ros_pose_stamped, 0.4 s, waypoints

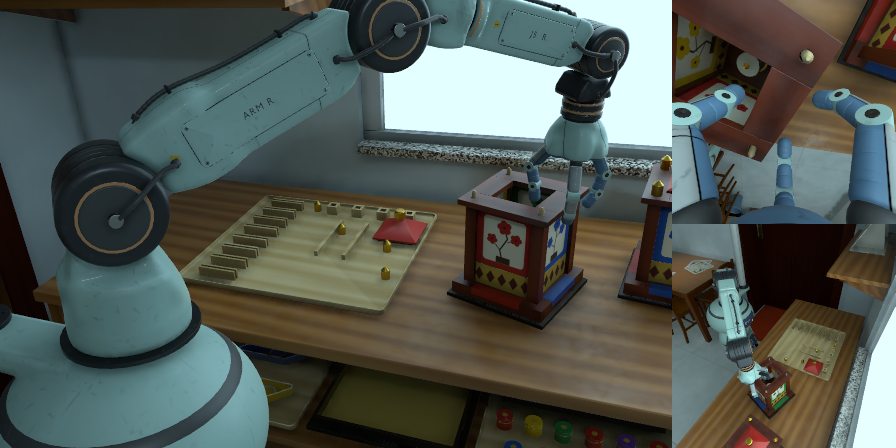R 489 -470 192, 4 6 -100, -37 -93 -7, 74, tips 0 -52 146, 36 21 146, -36 21 146. Base. Camera -532 -497 660, 82 35 -45, 36 -93 -6
pose: {position: {x: 0.4888, y: -0.4695, z: 0.1920}, orientation: {x: -0.981, y: 0.190, z: -0.012, w: 0.032}}
gripper: {position: 0.0742}
thumb: {thumb_x: 0.0000, thumb_y: -0.0524, thumb_z: 0.1465}
index: {index_x: 0.0356, index_y: 0.0208, index_z: 0.1457}
middle: {middle_x: -0.0357, middle_y: 0.0215, middle_z: 0.1458}
base: {forward: 0.0000, left: 0.0000, turn_left: 0.000}

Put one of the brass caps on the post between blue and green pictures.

pose: {position: {x: 0.4885, y: -0.4686, z: 0.1989}, orientation: {x: -0.981, y: 0.191, z: -0.012, w: 0.033}}
gripper: {position: 0.0736}
thumb: {thumb_x: 0.0000, thumb_y: -0.0454, thumb_z: 0.1465}
index: {index_x: 0.0382, index_y: 0.0223, index_z: 0.1469}
middle: {middle_x: -0.0400, middle_y: 0.0234, middle_z: 0.1465}
base: {forward: 0.0000, left: -0.0003, turn_left: 0.000}
